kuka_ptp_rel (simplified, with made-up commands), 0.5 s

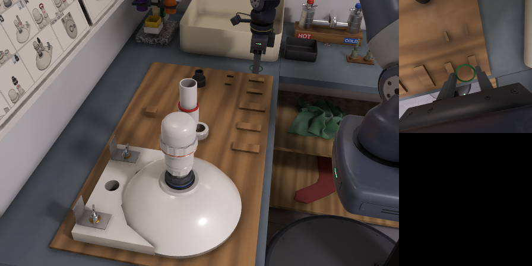R joints 45 48 83 0 48 -45, 405 -342 840, 0 0 -100, 2 -100 0, 44. Torso joints 490. Base. Camera 369 777 1494, 14 -75 -65, -98 -21 2

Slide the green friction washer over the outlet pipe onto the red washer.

PTP_REL {A1 -10.48, A2 -12.29, A3 6.32, A4 0.05, A5 6.00, A6 10.44}
GRIP(39.6)
